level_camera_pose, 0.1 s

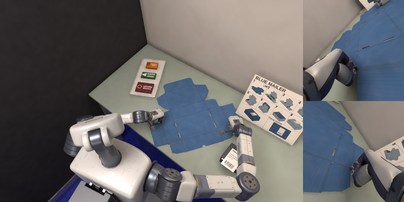R 325 1339 716, 1 99 15, -1 -15 99, 0, tips 21 44 81, 18 46 124, 6 44 74, -10 40 66, -22 39 60. L -101 1340 788, 11 99 9, -79 15 -59, 0, tips 21 -44 80, 18 -45 123, 6 -43 75, -10 -40 66, -22 -39 60. Base. Camera 1352, -10 81 58, 99 12 0
R581835429501599515499485599000t500500500i500500500m500500500r500500500l500500500 L475835447511599509421515441000t500500500i500500500m500500500r500500500l500500500 B500500500

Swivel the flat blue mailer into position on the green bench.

R581837431500599514499486599000t501501501i497515503l500499501 L477837445511599508420514441000i499493502r500500501l500500501
